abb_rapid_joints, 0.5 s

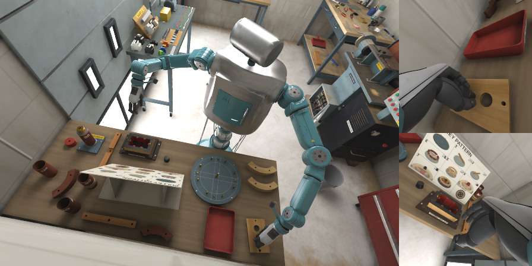R joints -12 58 34 118 68 -80 -1, 381 -459 1061, 0 -1 -100, 99 17 0, 45, tips 15 17 125, 21 77 126, 4 77 125. L joints 75 50 -100 51 116 -28 -30, 593 433 894, 0 0 -100, -96 28 0, 29, tips 16 -25 125, 21 -69 125, 4 -69 125. Torso joints 392. Base. Camera 843 101 1877, -52 -19 -83, -49 86 11
T_ROB_R: MoveAbsJ [-12.3,57.6,34.3,118.5,67.8,-79.5,-1.2], vmax, fine, tool0;
T_ROB_R: g_MoveTo 44.6;
T_ROB_R: Set_thumb [15.3,17.0,124.8];
T_ROB_R: Set_index [21.3,76.5,126.1];
T_ROB_R: Set_middle [3.7,76.6,125.4];
T_ROB_L: MoveAbsJ [74.6,49.5,-100.3,50.8,115.8,-28.2,-29.7], vmax, fine, tool0;
T_ROB_L: g_MoveTo 28.6;
T_ROB_L: Set_thumb [15.6,-25.2,124.7];
T_ROB_L: Set_index [20.8,-68.9,125.3];
T_ROB_L: Set_middle [4.0,-68.7,125.3];
Set_torso [391.7];
Set_base [0.0,0.0,0.0];

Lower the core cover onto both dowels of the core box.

T_ROB_R: g_MoveTo 44.9;
T_ROB_R: Set_thumb [15.5,17.0,124.8];
T_ROB_R: Set_index [21.3,76.6,126.0];
T_ROB_R: Set_middle [3.8,76.7,125.4];
T_ROB_L: MoveAbsJ [73.8,49.1,-99.7,50.0,116.2,-28.0,-30.6], vmax, fine, tool0;
T_ROB_L: g_MoveTo 3.0;
T_ROB_L: Set_thumb [15.5,-33.4,124.7];
T_ROB_L: Set_index [20.8,-60.2,125.4];
T_ROB_L: Set_middle [4.1,-60.0,125.3];
Set_base [0.0,-0.1,0.0];
